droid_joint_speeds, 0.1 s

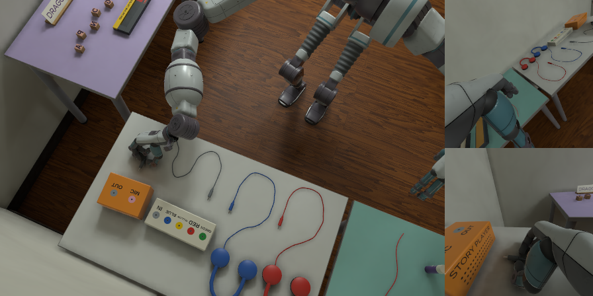R joints 106 33 -74 76 23 -84 136, 1021 -274 759, 58 10 -81, 16 -99 0, 9, tips 25 37 133, 26 79 135, 9 54 93. L joints 30 68 46 123 77 -99 16, 531 554 1002, 0 0 -100, -100 0 0, 119, tips 21 13 152, 30 -130 154, 6 -130 154. Torso joints 270. Base. Camera 1168 222 2106, -26 -20 -94, -61 79 0

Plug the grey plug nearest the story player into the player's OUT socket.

[0.00, 0.00, 0.00, 0.00, 0.00, 0.00, 0.00, 0.98, 0.000, 0.000, 0.000, 0.000, -0.021, 0.001, 0.000, 0.000, 0.000, 0.00, 0.00, 0.00, 0.00, 0.00, 0.00, 0.00, 0.00, 0.000, 0.000, 0.000, 0.000, 0.000, 0.000, 0.000, 0.000, 0.000, 0.000, 0.000, 0.000, 0.00]
